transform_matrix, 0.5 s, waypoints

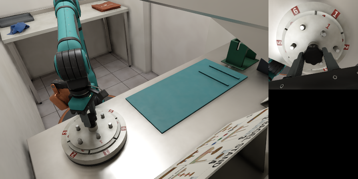R 506 -182 110, 0 0 -100, 64 -77 0, 46. Camera 982 -316 583, -64 46 -61, 63 77 -7
matrix: 0.770 0.638 0.004 0.506 0.638 -0.770 0.003 -0.182 0.004 0.000 -1.000 0.110; gripper: 0.046

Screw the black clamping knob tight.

matrix: 0.990 -0.141 0.003 0.506 -0.141 -0.990 0.000 -0.183 0.003 -0.001 -1.000 0.110; gripper: 0.060
